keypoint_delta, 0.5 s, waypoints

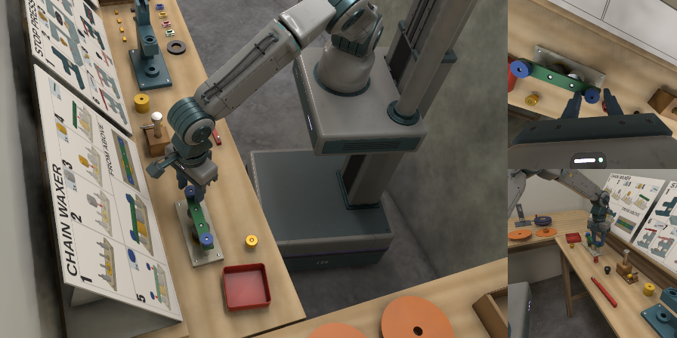R -43 921 627, 0 100 -1, -74 1 68, 41. Camera 996, 8 79 60, 99 -10 0

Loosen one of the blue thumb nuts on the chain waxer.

R500500500474501525526500477
